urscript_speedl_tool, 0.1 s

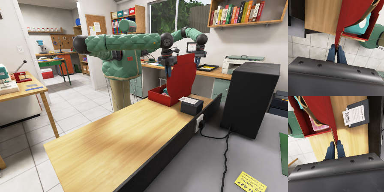R 156 213 846, 14 98 15, 72 0 -70, 9. L 445 213 1143, -14 98 -15, -72 0 70, 8. Base. Camera 468, -1 39 92, 100 2 0

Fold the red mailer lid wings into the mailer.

speedl(in_tool([-0.003, -0.008, 0.000, -0.04, 0.01, 0.26]), a=5) # right
rq_move(233) # right
speedl(in_tool([0.003, 0.009, -0.004, 0.05, 0.08, -0.26]), a=5) # left
rq_move(234) # left
set_base([0.000, 0.000, 0.00])
